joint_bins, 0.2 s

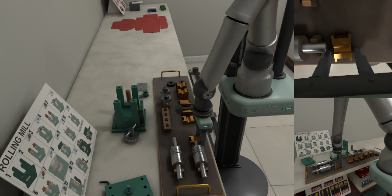R joints 28 28 -25 136 34 21 5, 260 -267 33, 0 0 -100, -100 -5 0, 44. Torso joints 513. Base. Camera 973 -439 718, -83 -3 -56, 1 100 -7

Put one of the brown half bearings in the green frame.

128 128 128 128 128 128 128 102 128 128 128 128
